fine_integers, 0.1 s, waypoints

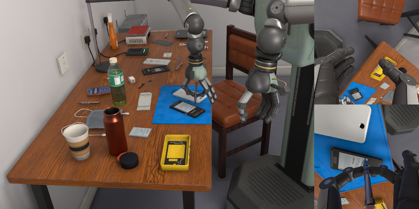R 412 -158 59, 6 6 -100, -66 75 0, 5, tips 0 -13 129, 23 81 144, 0 10 131, -23 81 144. L 472 291 216, 18 0 -98, 98 -2 18, 52, tips 0 36 145, 23 -34 146, 0 -34 146, -23 -34 146. Base. Camera 1056 971 770, -33 -80 -49, -90 42 -8
41224,-15754,5890,-10728,28709,505,500,0,-1285,12889,2303,8062,14448,0,985,13076,-2303,8096,14430,47215,29144,21622,21433,21122,2021,5249,0,3591,14520,2303,-3420,14641,0,-3428,14648,-2303,-3447,14625,0,0,0

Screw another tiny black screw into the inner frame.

41292,-15701,5716,-6144,30088,350,0,0,901,11107,2303,8152,14386,0,-2357,9825,-2303,8152,14387,47268,29191,21570,21328,21229,1995,5233,0,3600,14512,2303,-3430,14634,0,-3405,14656,-2303,-3428,14670,5,-4,-2
